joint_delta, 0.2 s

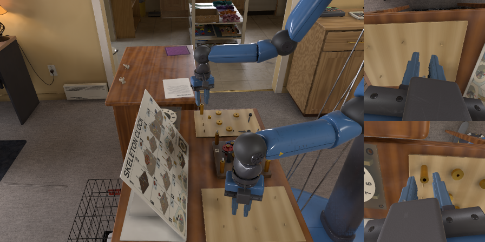R joints 6 19 68 0 -88 70, 546 -262 76, 0 0 -100, -97 -24 0, 30. L joints 17 11 82 0 -93 60, 487 340 92, 0 0 -100, 97 -22 0, 20. Torso joints 818. Base. Camera 644 834 752, 0 -81 -58, -100 2 -2

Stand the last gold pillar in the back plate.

R500505469500526500500 B500500500
